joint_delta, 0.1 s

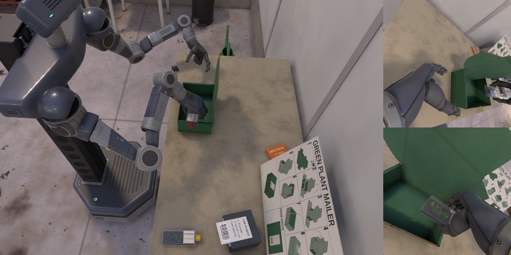R joints 9 64 -70 97 28 -101 70, 492 17 124, 0 0 -100, 100 -3 0, 49, tips 15 15 124, 21 79 125, 4 79 125, -13 78 122, -28 86 109. L joints 62 42 -32 66 83 -97 24, 494 332 104, -11 -96 -27, -88 -3 47, 96, tips 15 12 123, 23 -105 124, 6 -106 126, -10 -40 66, -21 -39 59. Torso joints 532. Base. Camera 519 -728 1119, -2 55 -83, 100 6 1

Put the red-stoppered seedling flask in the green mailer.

R400520507415490513535485t500522496i500487498m500495499r500496499l500500500 Lt500500500r500500500l500500500 B500500500
